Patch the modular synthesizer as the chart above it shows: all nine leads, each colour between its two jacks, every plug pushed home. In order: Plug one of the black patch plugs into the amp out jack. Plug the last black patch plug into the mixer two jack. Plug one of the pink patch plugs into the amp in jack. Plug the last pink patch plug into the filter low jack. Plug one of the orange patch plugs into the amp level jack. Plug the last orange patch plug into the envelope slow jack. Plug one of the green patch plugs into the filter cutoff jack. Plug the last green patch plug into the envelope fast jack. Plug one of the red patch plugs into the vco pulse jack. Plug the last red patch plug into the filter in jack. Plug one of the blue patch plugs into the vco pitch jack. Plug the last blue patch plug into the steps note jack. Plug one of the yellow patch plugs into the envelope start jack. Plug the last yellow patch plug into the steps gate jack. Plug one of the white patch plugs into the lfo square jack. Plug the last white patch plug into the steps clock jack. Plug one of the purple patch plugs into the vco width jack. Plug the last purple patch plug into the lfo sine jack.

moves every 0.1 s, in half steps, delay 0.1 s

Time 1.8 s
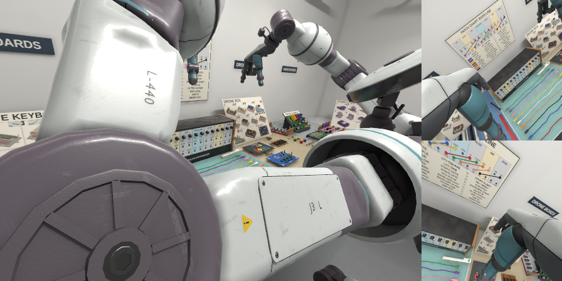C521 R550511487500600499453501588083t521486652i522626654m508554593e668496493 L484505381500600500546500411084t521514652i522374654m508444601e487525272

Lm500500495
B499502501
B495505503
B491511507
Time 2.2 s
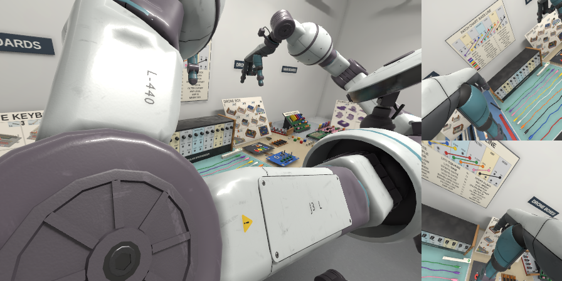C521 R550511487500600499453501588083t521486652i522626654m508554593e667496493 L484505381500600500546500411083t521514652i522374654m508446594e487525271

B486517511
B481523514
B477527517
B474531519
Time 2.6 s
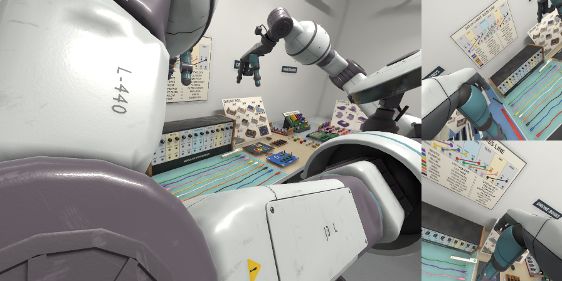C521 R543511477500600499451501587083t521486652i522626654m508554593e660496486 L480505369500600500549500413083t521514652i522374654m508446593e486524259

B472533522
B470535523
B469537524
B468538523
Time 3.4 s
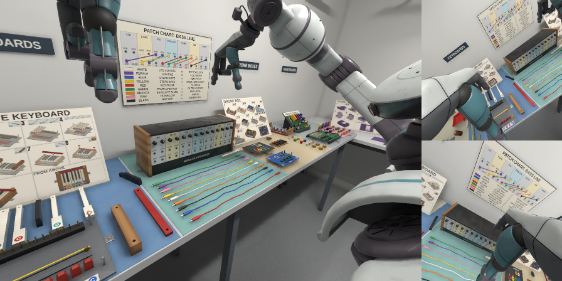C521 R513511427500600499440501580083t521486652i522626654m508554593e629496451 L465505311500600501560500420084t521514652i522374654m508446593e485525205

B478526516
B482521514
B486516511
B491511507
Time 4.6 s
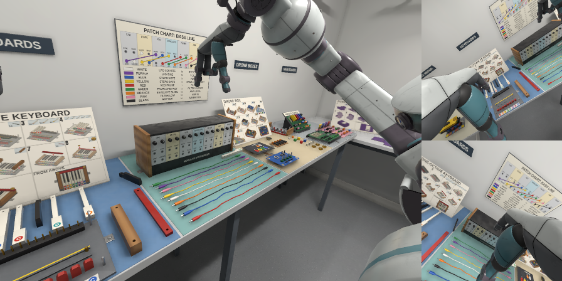C521 R502511402500600499435501576083t521486652i522626654m508554593e616496433 L461505284500600500565500424084t521514652i522374654m508446593e487525178

hold
hold
L498502500
L494506500502500498500
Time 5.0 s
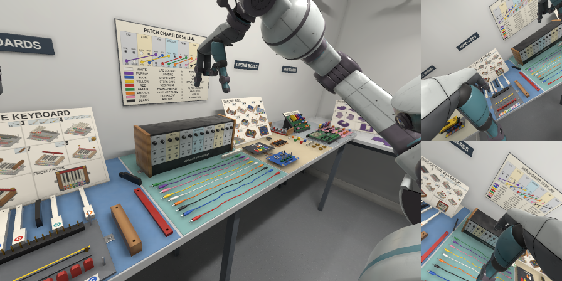C521 R502511403500600499435501576083t521486652i522626654m508554593e616496433 L460505284500600500564500424084t521514652i522374654m508446593e487525178

L490512503502500496500e494512502
L486518503502500496500e494514502
L482522505502500494500e492520500
L479528509504500494500e486524507
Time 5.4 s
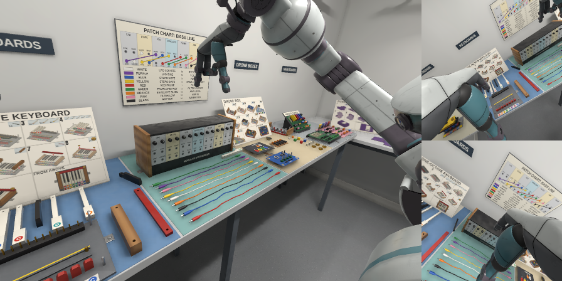C521 R501511402500600499435501576083t521486652i522626654m508554593e615496433 L459507284502600501565500424084t521514652i522374654m508446593e486527178

L477534511504500492500e484530507
L475540516504500492500e481534511
L473542522503500490500e475536518
L474546528501500490500e475536518
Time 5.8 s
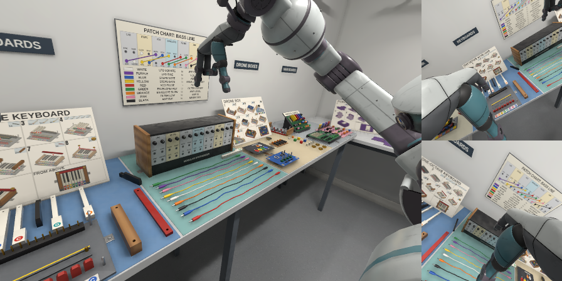C521 R502511402500600499435501576083t521486652i522626654m508554593e616496433 L454513287508600504564498424084t521514652i522374654m508446593e483533180

L474548532501502490500e473536522
L476550538501504490500e472534526
L479550543501504490500e466536532
L481552551501504490500e466532534
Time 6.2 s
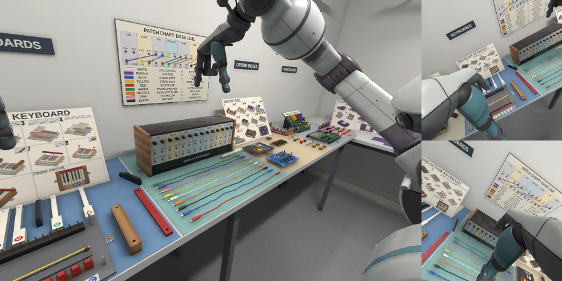C521 R502511402500600499435501576083t521486652i522626654m508554593e616496433 L449523293516599505563494422084t521514652i522374654m508446593e477540185

L485550555500504492500
L490548559498506492500
Re502500500 L494546560498506494500e468520542
L496544562498506494500e470512540
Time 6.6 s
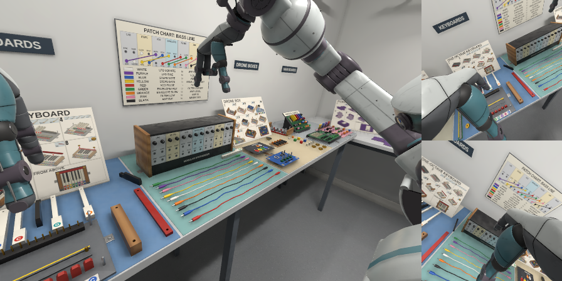C521 R501511402500600499435501576083t521486652i522626654m508554593e616496433 L446533305522597504560489420084t521514652i522374654m508446593e470547193

Re500500500 L500542566498506496500e472504542
L502542566496508496500e469504546
L504534558496506498500e474500540
L505530556496506498500e476496538
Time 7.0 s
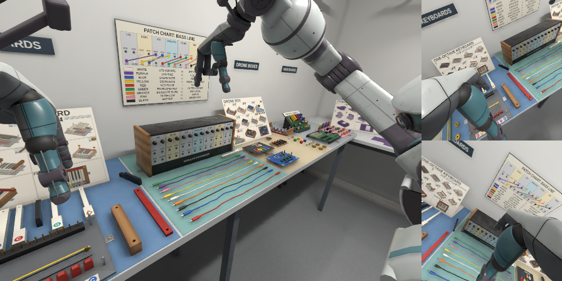C521 R502511402500600499435501576083t521486652i522626654m508554593e616496433 L446542317526597500555485418084t521514652i522374654m508446593e464549202

L507526552496506500500e478494539
L507524546494506500500e480490535
L508522540494504502500e484492533
L506516534496504502500e487492525
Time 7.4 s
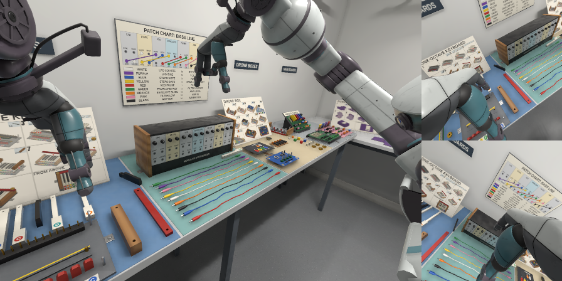C521 R502511402500600499435501576083t521486652i522626654m508554593e616496433 L447548328527596495551481416084t521514652i522374654m508446593e459548211

L506514528e491492521
L505510522498502500500e493492514
L505508516e495494512
L503504510
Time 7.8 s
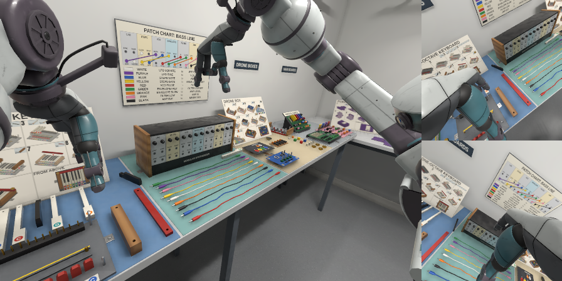C521 R501511402500600499435501576083t521486652i522626654m508554593e616496433 L449551334526596492550479416084t521514652i522374654m508446593e457547215

L500502504500500502500
hold
hold
R496526496498488502500t500501500i500499500
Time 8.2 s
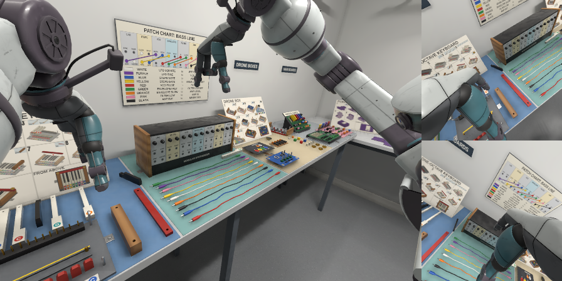C521 R501511402500600499435501576083t521486652i522626654m508554593e616496433 L449551335525596491550479416084t521514652i522374654m508446593e457546216

R489556491494476504500t500504501i500495500
R483594489488462507500t500507501i500493500
R479616485485452509500t500509501i499494499e521604549
R479632483483448509500t500510500i500494498e525616549
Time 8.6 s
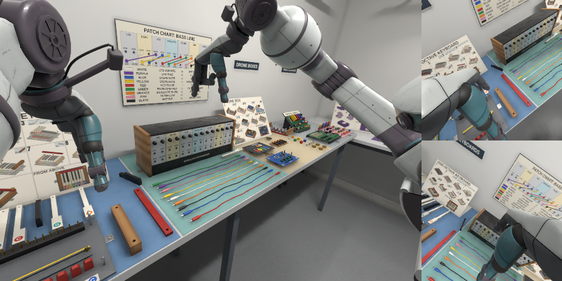C521 R499521400498600496424501565075t522490653i522618656m508554593e617505438 L449551335525596491550480416084t521514652i522374654m508446593e457546216

R477632479482446507500t500510500i500493499e519626543
R477632477480444507500t500510500i500492500e510628533 Le500498502
R475636478480444503500t500510500i500491496e501628524
R475636480480444501500t500509498i501490490e493626514
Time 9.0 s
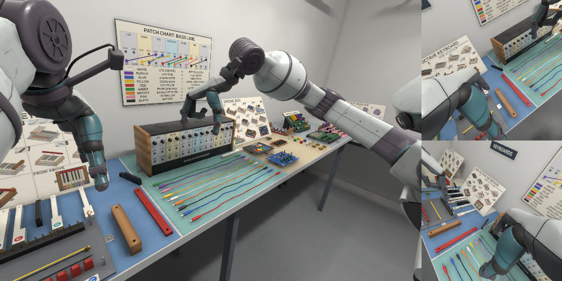C521 R495544397497599485407503537059t522502653i522610654m508554593e620530447 L449551335525596491550480416084t521514652i522374654m508446593e457546216

R473636480480446501500t501510492i502490485e484620505
R473632478482454501500t502511484i502493487e478610497
R472624474486464499500t502510483i501497492e469594490
R474616474490476499500t501505490i501498496e471578488
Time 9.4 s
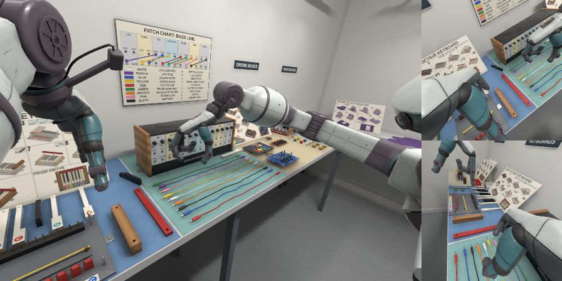C521 R490575391505596471400504495035t523518645i524594639m508554593e617553448 L449551335525596491550480416084t521514652i522374654m508446593e457546216

R474604474494484498500t500503498i500498500
R479588479t500508499i501492498m500500497
R483568483498496500500t500501498i500500499m500501500
R491538489t501506497i501495498m500500499
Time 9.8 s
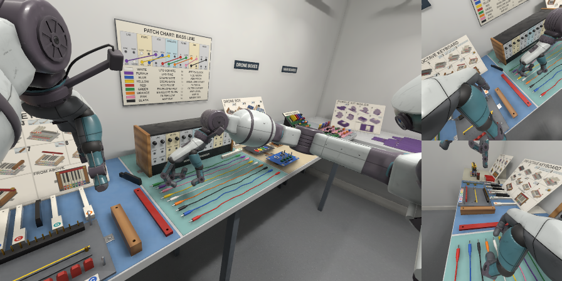C521 R485597386511594467402505482026t524526635i525590636m508554592e611567445 L449551335525596491550480416084t521514652i522374654m508446593e457546216

Rt500497499i499504500m500500502
hold
Rm500500501
R500500498i500501500
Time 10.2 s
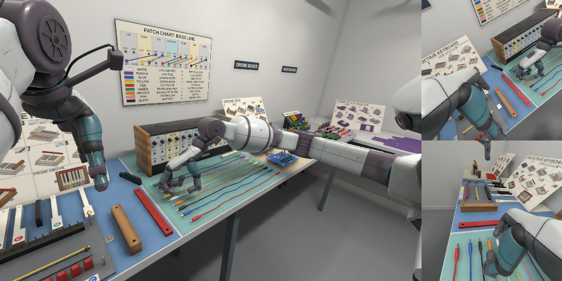C521 R484602384511594467402504481026t524526633i525591635m508554593e610571445 L449551335525596491550480416084t521514652i522374654m508446593e457546216

R501508484
R502518470502502500500
R504526462
R504528464e498508498
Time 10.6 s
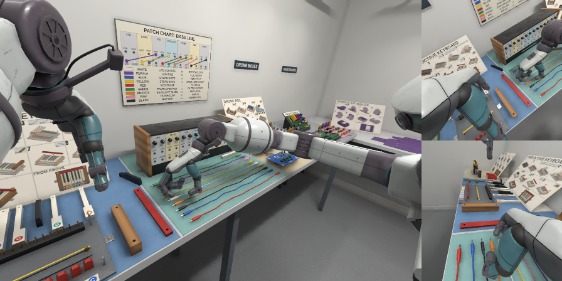C521 R484603381510594467402504481027t524525633i525592635m508554593e610571444 L449551335525596491550479416084t521514652i522374654m508446593e457546216

R503528476e502506500
R502524492500500502500e504510500
hold
R500506500
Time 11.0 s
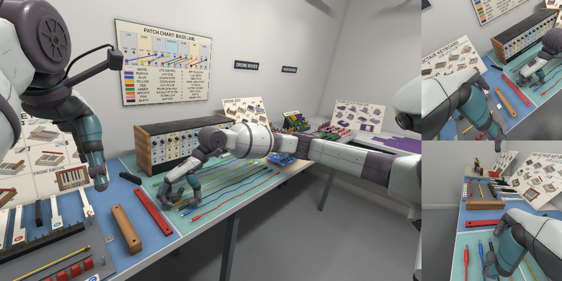C521 R484609376510594468402504482027t524525633i525592635m508554593e609573444 L449551335525596491550480416084t521514652i522374654m508446593e457546216

hold
hold
hold
R502502500
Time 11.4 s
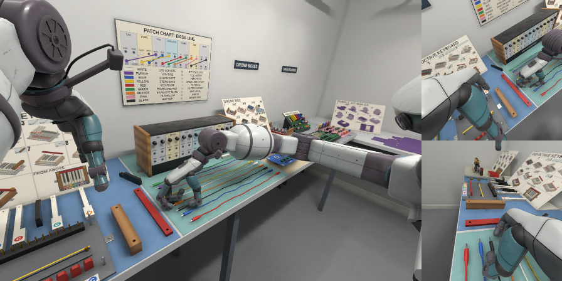C521 R484610376510594468402504482027t524525633i525592635m508554593e610574444 L449551335525596491550480416084t521514652i522374654m508446593e457546216

R502506500498500498500
R502508500
R500508500
R500508500
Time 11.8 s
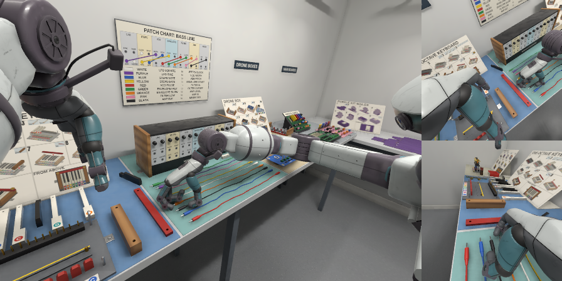C521 R484611376510594467402504482027t524525633i525592635m508554593e610575444 L449551335525596491550480416084t521514652i522374654m508446593e457546216

R500500500i500500501
hold
hold
hold
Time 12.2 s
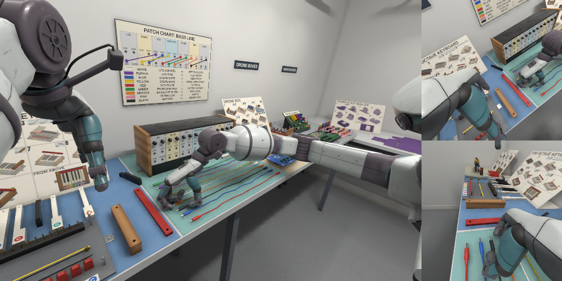C521 R484610376510594467402504482027t524525633i525591635m508554593e610575444 L449551335525596491550480416084t521514652i522374654m508446593e457546216

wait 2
Rt500502500i500498500
Rt500505500i500495500
Rt500505500
Rt500504500i501495500
Ri501495500
Rt500502500i501495500
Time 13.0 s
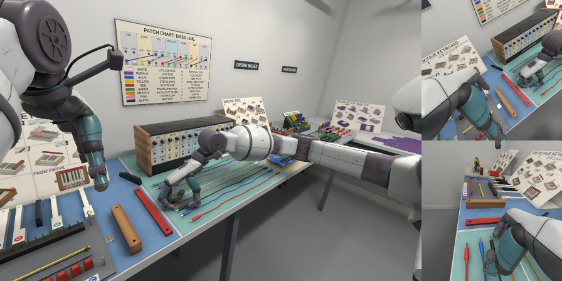C521 R484611376510594467402504482020t524530633i525586635m508554593e610575444 L449551335525596491550480416084t521514652i522374654m508446593e457546216

Rt500502500i500495501
Rt500503500i500496501
Rt500503500i500495500
Rt500504500i501494500
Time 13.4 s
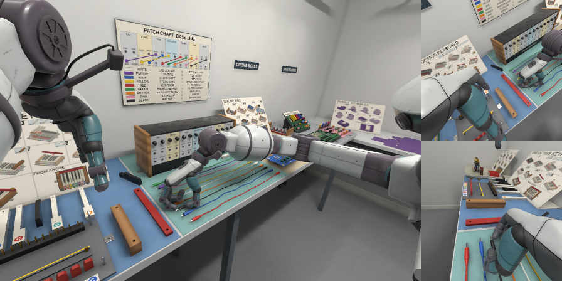C521 R484611376510594467402504482014t524533633i526580636m508554593e610575444 L449551335525596491550480416084t521514652i522374654m508446593e457546216

Rt500504500i501495500
Rt500504500i501495500
R500502500t500500499i500498499
Rt500502498i500496497m500500497
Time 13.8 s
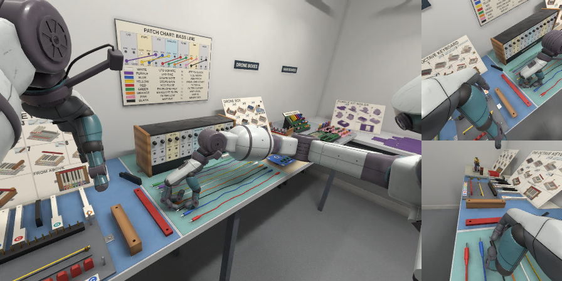C521 R484611376510594467402504482008t524536634i527575636m508554593e610575444 L449551335525596491550480416084t521514652i522374654m508446593e457546216

R500504500t500507497i501492496m500499496
Rt500508497m500500496
R500504500t501507498i501494498m500500496
Rt501505499i501495499m500500496
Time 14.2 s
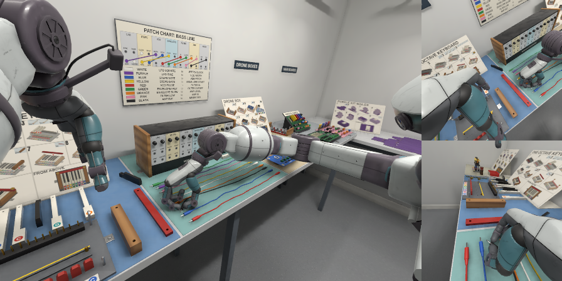C521 R484611376510594467402504482000t524542631i528568633m508554589e610575444 L449551335525596491550480416084t521514652i522374654m508446593e457546216

R500504500t500503500i500497500m500500496
Rt500503500m500500496
Rt500504499i501496498m500500496
Rt500505499i501495498m500500496
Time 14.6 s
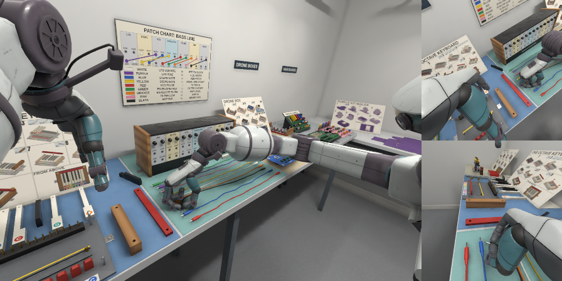C521 R484611376510594467402504482000t525543631i528567634m509554584e610575444 L449551335525596491550480416084t521514652i522374654m508446593e457546216

hold
Rt500507498i501493497m500501498
hold
R500502498m500501499
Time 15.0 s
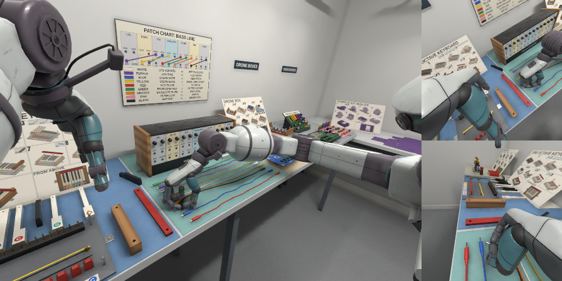C521 R484611376510594467402504482000t525543632i528567634m509555580e610575444 L449551335525596491550480416084t521514652i522374654m508446593e457546216

R500490498500502500500
R500480498500506500500
R498482498500514500500t501505498i501494497
R498492494500522500500t501502499i501496498
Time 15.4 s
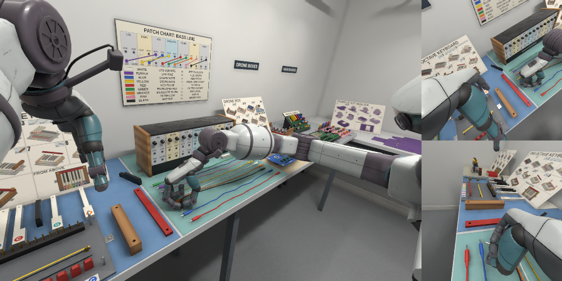C521 R484609376509594466401504485000t524543632i528567635m509556579e610574444 L449551335525596491550479416084t521514652i522374654m508446593e457546216

R498498494500526500500t501501500i501497499
R496496494500528502500t501502499i501497498
R496496496500528502500t500504499i500496498e504488504
R498498494500528500500i500495497
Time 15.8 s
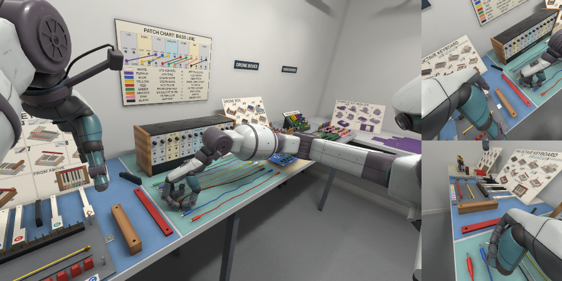C521 R483608375503594465400504504000t525542633i528567635m509556579e611573444 L449551335525596491550480416084t521514652i522374654m508446593e457546216

R498498494502528500500t501505498i501495497
R498500492502528500500t501506497i501494496
R496500494500528500500t501507497i501493496
R496500494500526500500
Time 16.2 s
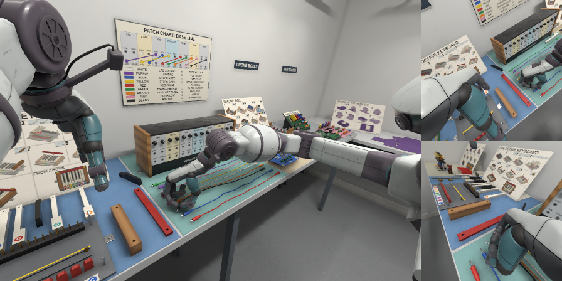C521 R483608374497594466402504521000t525542633i528567635m509556579e611571445 L449551335525596491550480416084t521514652i522374654m508446593e457546216

R498498494500526500500t501509497i502492496e490496497
R498498492502528502500
R496500492502526502500
R493502490500524500500
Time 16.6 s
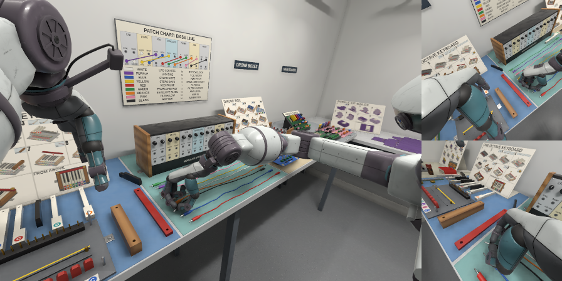C521 R481607373489594467409504542000t525543633i529567636m509556579e609571444 L449551335525596491550480416084t521514652i522374654m508446593e457546216

R492502493500524500500t500506497
R492502493500522500500t500504498i500495497e475496491
R491502491500522500500t500503499
R491502489500522500500
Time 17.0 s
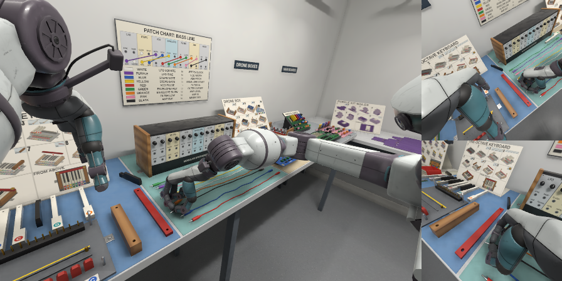C521 R480608371483594469418504557000t525543633i528567635m509556579e604572442 L449551335525596491550479416084t521514652i522374654m508446593e457546216

R493504488502522498500
R493506490502520498500
R494512492502516500500t501504498
R496520494500510500500
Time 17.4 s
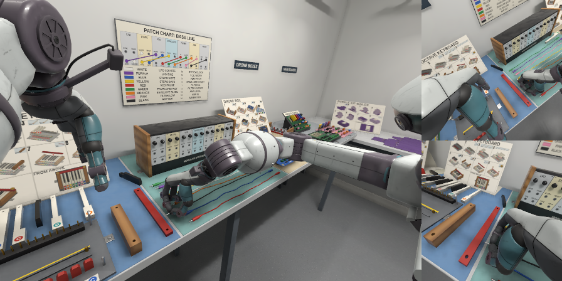C521 R478609369480594473427504568000t525543634i528566635m509556579e599572440 L449551335525596491550480416084t521514652i522374654m508446593e457546216

R498516498
Rm500500501
hold
Rt500505498
Rt500504499i500496498m500500499 Lt500498501i500502501
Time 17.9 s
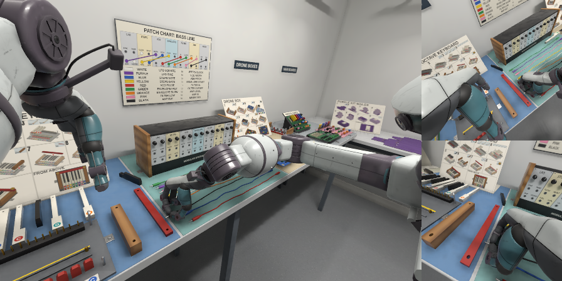C521 R477611369479594473429504571000t525543633i528566635m509556580e597574439 L449551335525596491550480416084t521514652i522374654m508446593e457546216

Rt500501500i500499500 Lt500495501i500506500
Rt500499500i500501500m500500499 Lt500492501i500509500
Rm500500501 Lt500490501i500509500
Rt500499500i500502500m500500501 Lt500489501i500509500
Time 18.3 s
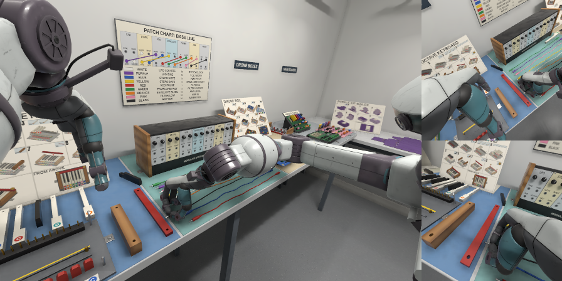C521 R477611369479594473429504571000t525543633i528566635m509556579e597574439 L449551335525596491550480416078t521511652i522380655m508446593e457546216

Rt500498500 Lt500493499i500510500
R500500500t500496500i500504500 Lt500495499i500511497
Rt500492500i499509500m500499504 Lt500493499i500510491
Rt499493500i498509500m500499508 Lt500491500i502509486
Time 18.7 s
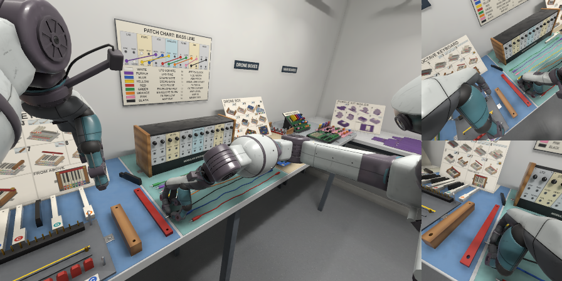C521 R477611369479594473429504571002t525540633i528569635m509556580e597574439 L449551335525596491550480416057t522498654i522395654m508446593e457546216

Rt499498500i499506500m500499509 Lt500491498i503508485
Rt499502500i499504500m500500507 Lt500491491i502509490
Rt500503500m500500505 Lt502489484i501509496
Rt500503500i500501500 Lt502490483i501510499
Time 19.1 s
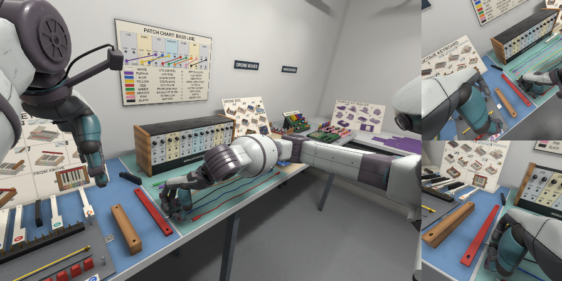C521 R477611369479594473429504571010t524535633i526578635m509554588e597574439 L449551335525596491550480416041t522487652i525407638m508446593e457546216

Rm500500502 Lt501491489
Lt501491495i501505500
Ri500499500 Lt500491499i500505500
hold
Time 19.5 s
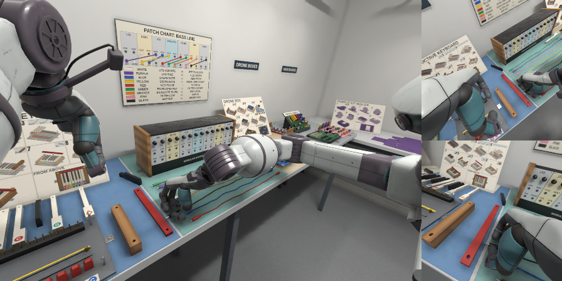C521 R477611369479594473429504570008t524538633i526579635m509554593e597574439 L449551335525596491550480416020t524473634i526418635m508446593e457546216

Lt500494500i500502500
Lt500498500
Lt500498500
Lt500498500
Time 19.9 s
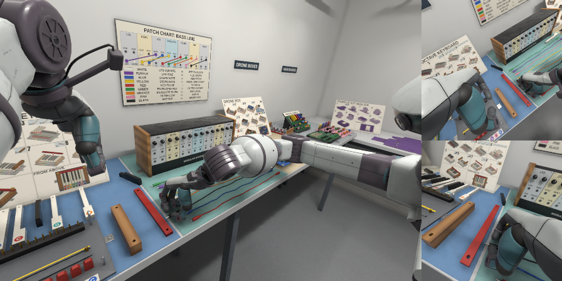C521 R477611369479594473429504570007t524538633i526578635m509554593e597574439 L449551335525596491550480416011t524465634i526422636m508446593e457546216

Lt500499499i500502499m500500499
Lt501495497i501507497m500500496
Lt500500499i500500499m501500500
R500498500 Lt500500501i500498501m500500501
hold
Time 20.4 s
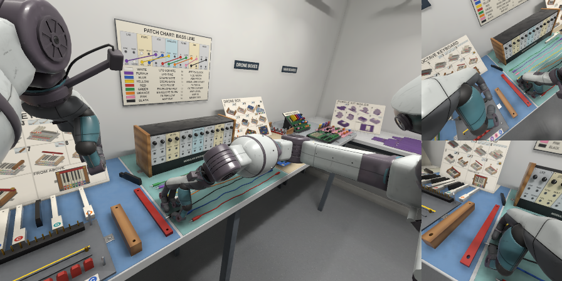C521 R477611369479594473429504570007t524538633i526578635m509554593e597574439 L449551335525596491550480416005t524461632i527426634m508446591e457546216

R500492500
R500472500e496476502
R500448500e496466504 L504502504
R502426502e494454504 L523506521502498500500
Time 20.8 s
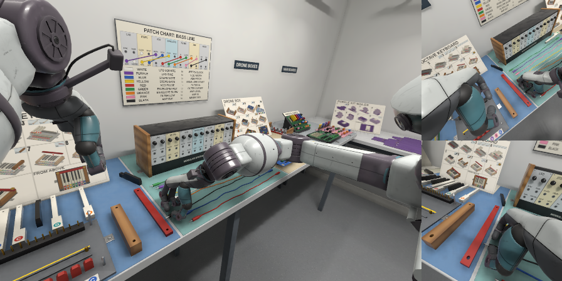C521 R477610369479594473429504571007t524538633i526578635m509554593e597573439 L449551335525596491550480416008t524462634i527422635m508446593e457546216

R511418509e502452508 L545512541504496500500
R538422532500500498500e533454520 L570520566504494500500
R568436556500500496500e570462534 L589526585506492498500
R591450573500500494500e597472540 L602530594506492498500
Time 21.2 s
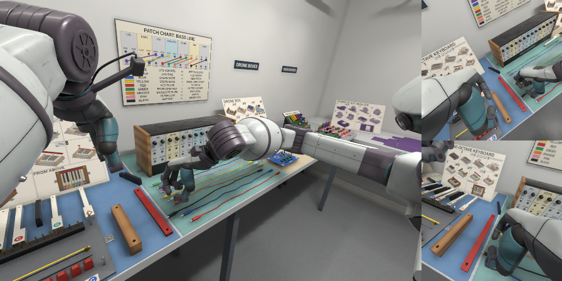C521 R479595370479594473429504570007t524538633i526578635m509554593e599563441 L455553341525597494551481416008t524462634i527422635m508446593e455546221

R601460580500500494500e613478539 L604528596506492498500
R603466580500500492500e620480535 L602528594506492500500
R603466580500500492500e624480529 L600530594508492500500
R605466580500500492500e623482521 L602530594508492498500
